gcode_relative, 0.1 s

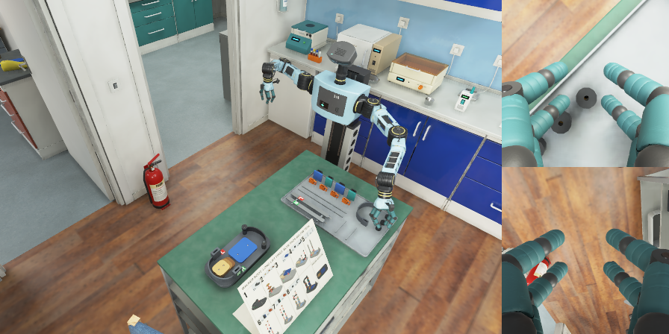R 252 -399 175, 0 0 -100, 26 97 0, 37, tips 19 -26 131, 19 27 131, -19 27 131, -19 -27 131. L 586 641 64, 35 35 -87, 71 -71 1, 32, tips 18 24 131, 19 -24 131, -19 -24 131, -19 25 131. Base. Camera 1716 874 1314, -53 -52 -67, -70 72 -1

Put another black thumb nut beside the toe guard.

T1 G91 G1 X0.0 Y0.0 Z0.0 A0.0 B0.0 C0.0 S37.4
T2 G91 G1 X0.0 Y0.0 Z0.0 A0.1 B0.0 C0.0 S32.2
